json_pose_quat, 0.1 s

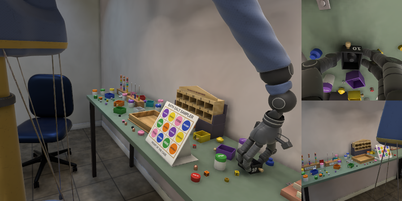R 347 -992 34, 13 18 -97, -81 58 0, 51, tips 0 -38 177, 15 36 178, -15 36 178. Base. Camera -453 -1041 442, 81 53 -26, 55 -83 4
{"arm": {"position": [0.347, -0.992, 0.034], "rotation": [0.101, -0.455, 0.883, 0.052], "gripper": 0.051, "thumb": [0.000, -0.038, 0.177], "index": [0.015, 0.036, 0.178], "middle": [-0.015, 0.036, 0.178]}, "base": [0.000, 0.000, 0.000]}

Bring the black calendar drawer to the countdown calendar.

{"arm": {"gripper": 0.035, "thumb": [0.000, -0.035, 0.177], "index": [0.015, 0.034, 0.178], "middle": [-0.015, 0.032, 0.178]}}
